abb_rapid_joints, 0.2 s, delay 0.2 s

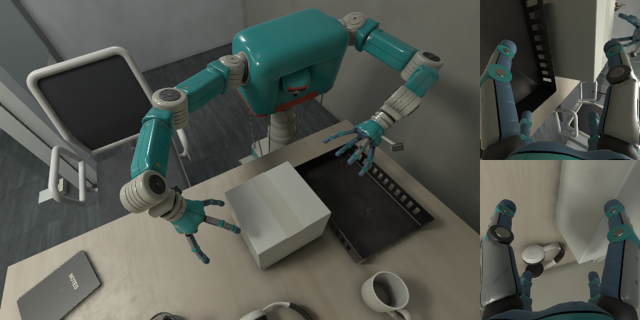R joints 93 79 -86 43 -48 88 112, 563 -546 182, 24 41 -88, 55 69 47, 126, tips 0 -73 123, 73 0 123, 0 73 123, -72 0 123. L joints 84 30 -57 84 -81 47 14, 523 -107 165, 8 -84 -54, 62 -38 69, 126, tips 0 73 123, 72 0 123, 0 -72 123, -73 0 123. Torso joints 285. Camera 821 -519 753, -59 17 -79, 41 90 -11
T_ROB_R: MoveAbsJ [93.1,79.5,-85.9,43.0,-48.0,88.0,111.9], vmax, fine, tool0;
T_ROB_R: g_MoveTo 126.1;
T_ROB_R: Set_thumb [0.0,-72.8,123.1];
T_ROB_R: Set_index [72.9,0.0,123.0];
T_ROB_R: Set_middle [0.0,73.2,122.8];
T_ROB_R: Set_ring [-72.4,0.0,123.3];
T_ROB_L: MoveAbsJ [83.9,29.6,-57.5,83.9,-81.4,47.2,13.7], vmax, fine, tool0;
T_ROB_L: g_MoveTo 126.1;
T_ROB_L: Set_thumb [0.0,72.7,123.2];
T_ROB_L: Set_index [72.3,0.0,122.8];
T_ROB_L: Set_middle [0.0,-72.5,123.2];
T_ROB_L: Set_ring [-72.8,0.0,123.1];
Set_torso [285.1];

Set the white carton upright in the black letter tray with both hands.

T_ROB_R: MoveAbsJ [89.8,81.9,-80.6,43.3,-36.3,94.5,109.7], vmax, fine, tool0;
T_ROB_R: Set_thumb [0.0,-72.5,123.2];
T_ROB_R: Set_index [72.6,0.0,123.1];
T_ROB_R: Set_middle [0.0,72.8,122.6];
T_ROB_L: MoveAbsJ [89.2,22.1,-59.8,80.6,-90.4,39.8,18.9], vmax, fine, tool0;
T_ROB_L: Set_index [72.4,0.0,122.8];
T_ROB_L: Set_middle [0.0,-72.8,123.1];
